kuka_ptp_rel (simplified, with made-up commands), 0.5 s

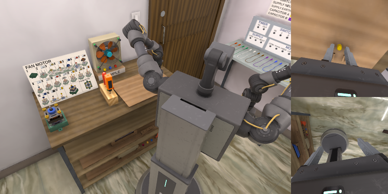R joints 127 15 -134 144 -43 -1 -156, 342 -180 914, 0 0 -100, 0 -100 0, 110. L joints -46 128 13 121 -45 4 33, 396 456 858, 0 0 -100, 94 -34 0, 34. Torso joints 679. Base. Camera -587 -133 1762, 61 42 -67, 58 -81 2

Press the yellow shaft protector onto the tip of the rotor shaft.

R: PTP_REL {A1 -0.01, A2 -0.02, A3 0.00, A4 -0.08, A5 0.00, A6 0.06, A7 -0.04}
L: PTP_REL {A1 -1.77, A2 -0.03, A3 0.21, A4 -0.62, A5 0.86, A6 -0.87, A7 -0.32}
